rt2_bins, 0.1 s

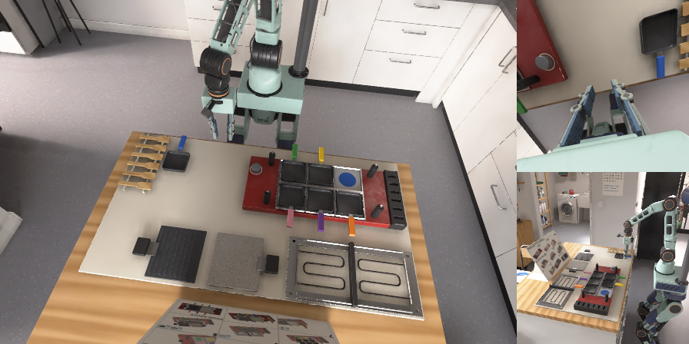R 350 -109 112, 0 1 -100, 2 -100 -1, 40. Base. Camera 1036 79 892, -57 -5 -82, -13 99 4

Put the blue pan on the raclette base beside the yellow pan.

0 128 106 124 128 128 128 182 128 128 128
